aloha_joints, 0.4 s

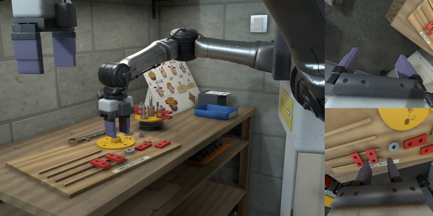R joints 99 22 -108 89 -81 76 -85, 558 -72 102, -1 0 -100, -51 -86 1, 41. L joints -32 137 37 91 129 -85 27, 516 347 352, 0 0 -100, 0 -100 0, 94. Torso joints 424. Base. Camera 214 846 404, 21 -95 -23, -98 -21 -1
[-0.561, 2.399, 0.649, 1.585, 2.245, -1.485, 0.475, 1.00, 1.727, 0.380, -1.878, 1.551, -1.412, 1.332, -1.476, 0.43, 0.424, 0.000, 0.000, 0.000]

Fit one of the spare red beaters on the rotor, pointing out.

[-0.561, 2.399, 0.649, 1.585, 2.246, -1.484, 0.474, 1.00, 1.672, 0.301, -1.912, 1.467, -1.440, 1.272, -1.528, 0.43, 0.424, 0.000, 0.000, 0.000]
